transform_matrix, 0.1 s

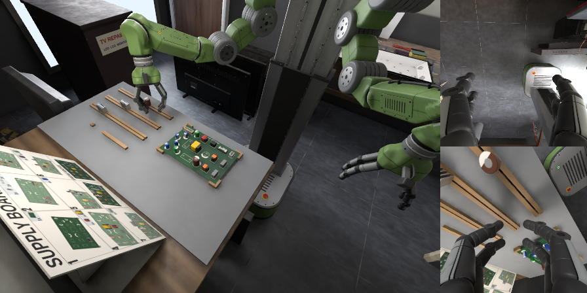R 476 -354 80, 21 23 -95, -74 67 0, 32, tips 19 -24 146, 18 24 146, -18 24 146, -18 -23 146. L 370 378 117, 0 0 -100, 0 -100 0, 126, tips 18 74 147, 18 -74 147, -18 -74 147, -18 74 147. Base. Camera 844 175 579, -56 -33 -76, -57 82 5
right matrix: -0.636 -0.743 0.209 0.476 -0.705 0.670 0.234 -0.354 -0.314 0.002 -0.950 0.080; gripper: 0.032; thumb: 0.019 -0.024 0.146; index: 0.018 0.024 0.146; middle: -0.018 0.024 0.146; ring: -0.018 -0.023 0.146
left matrix: 1.000 -0.001 -0.001 0.370 -0.001 -1.000 0.000 0.378 -0.001 0.000 -1.000 0.117; gripper: 0.126; thumb: 0.018 0.074 0.147; index: 0.018 -0.074 0.147; middle: -0.018 -0.074 0.147; ring: -0.018 0.074 0.147
base: 0.000 0.000 0.000

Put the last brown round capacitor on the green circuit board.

right matrix: -0.759 -0.602 0.247 0.456 -0.574 0.798 0.184 -0.406 -0.308 -0.002 -0.951 0.079; index: 0.018 0.025 0.146; ring: -0.018 -0.024 0.146
left matrix: 1.000 -0.001 -0.001 0.370 -0.001 -1.000 0.001 0.379 -0.001 -0.001 -1.000 0.117
